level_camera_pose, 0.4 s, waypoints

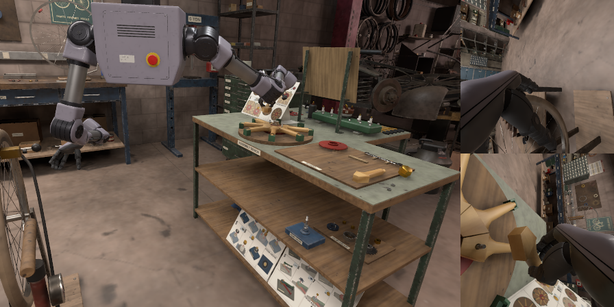R 229 298 1696, 11 80 59, -98 0 18, 19, tips 15 30 124, 22 64 125, 5 64 125, -12 43 56, -28 40 51. L -762 565 1304, 0 85 -52, 97 -12 -21, 96, tips 15 12 123, 26 -105 124, 5 -106 125, -16 -106 122, -40 -102 103. Base. Camera 1232, 1 33 94, 100 -4 0
R557574674511580559402500518019t500500500i500500500m500500500r500500500l500500500 L310641576500585448597488479096t500500500i500500500m500500500r500500500l500500500 B500500500

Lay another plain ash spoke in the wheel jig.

R570579672514579559403500522005t504530487i499482494m500485493l500499500
